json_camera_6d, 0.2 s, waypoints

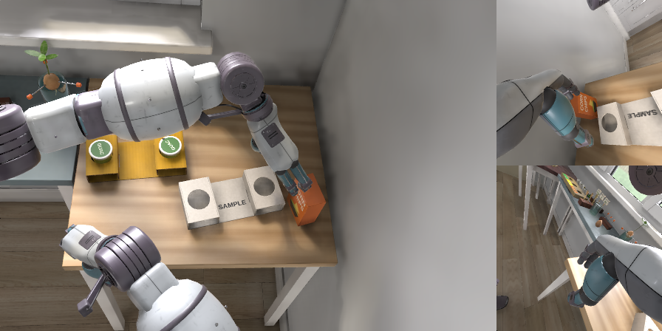R -326 209 994, -11 50 86, -76 -60 25, 74, tips 22 11 153, 30 105 154, 6 106 154. L 69 6 1055, 15 34 93, -60 -72 35, 103, tips 21 4 153, 30 -119 155, 6 -119 154. Base. Camera 1051, 12 -50 -86
{"right": {"position": [-0.326, 0.209, 0.994], "rotation": [-0.641, 0.623, -0.448, -0.759, -0.601, 0.251], "gripper": 0.074, "thumb": [0.022, 0.011, 0.153], "index": [0.030, 0.105, 0.154], "middle": [0.006, 0.106, 0.154]}, "left": {"position": [0.069, 0.006, 1.055], "rotation": [-0.786, 0.611, -0.097, -0.601, -0.716, 0.355], "gripper": 0.103, "thumb": [0.021, 0.004, 0.153], "index": [0.030, -0.119, 0.155], "middle": [0.006, -0.119, 0.154]}, "base": [0.000, 0.000, 0.000]}

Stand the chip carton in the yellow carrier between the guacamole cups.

{"right": {"position": [-0.326, 0.209, 0.994], "rotation": [-0.641, 0.623, -0.449, -0.759, -0.601, 0.249], "gripper": 0.074, "thumb": [0.022, 0.011, 0.153], "index": [0.030, 0.105, 0.154], "middle": [0.006, 0.106, 0.154]}, "left": {"position": [0.106, 0.021, 1.054], "rotation": [-0.869, 0.494, -0.033, -0.462, -0.786, 0.411], "gripper": 0.102, "thumb": [0.021, 0.004, 0.153], "index": [0.030, -0.119, 0.155], "middle": [0.006, -0.119, 0.154]}, "base": [0.000, 0.000, 0.000]}
